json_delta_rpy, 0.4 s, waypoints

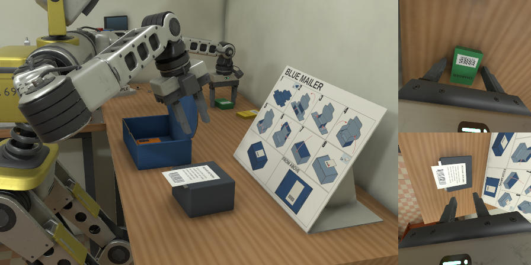R 373 -256 212, 34 9 -94, 82 46 34, 38. L 528 544 15, 0 0 -100, -93 -37 0, 82. Base. Camera 320 -1157 527, 6 93 -35, 100 -6 2

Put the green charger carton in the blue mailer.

{"right": {"position": {"x": 0.0, "y": 1.0, "z": -0.9}, "rotation": {"roll": -0.1, "pitch": 0.0, "yaw": 0.0}}, "left": {"position": {"x": -0.1, "y": 0.0, "z": -0.1}, "rotation": {"roll": 0.6, "pitch": 0.2, "yaw": 0.5}, "grip": 0.69}, "base": {"forward": -0.3, "left": 0.0, "turn_left": 0.0}}
